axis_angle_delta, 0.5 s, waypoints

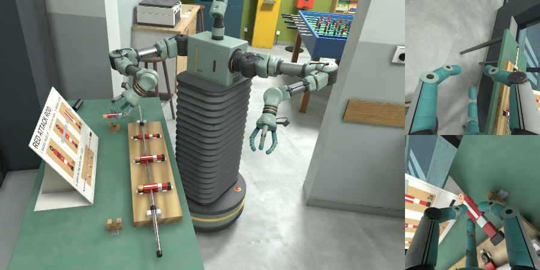R 555 -202 933, 58 -42 -70, -57 41 -71, 26, tips 0 -19 143, 21 8 145, -21 8 145. L 383 503 962, 68 24 -70, 66 23 72, 49, tips 0 32 147, 28 -16 147, -28 -16 147. Base. Camera 1428 936 1695, -69 -49 -53, -60 79 6

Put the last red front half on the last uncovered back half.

right position: -3.1 13.1 -1.1; rotation: 0.18 0.26 -0.95 2.4; gripper: 1.1; thumb: 0.0 0.1 0.0; index: -0.8 -0.1 -0.3; middle: 0.8 -0.1 -0.3
left position: 0.0 0.0 0.0; rotation: -0.60 -0.64 -0.47 0.1; gripper: 5.0; thumb: 0.0 0.0 0.0; index: 0.1 0.0 0.0; middle: -0.1 0.0 0.0
base: 0.0 0.0 0.0
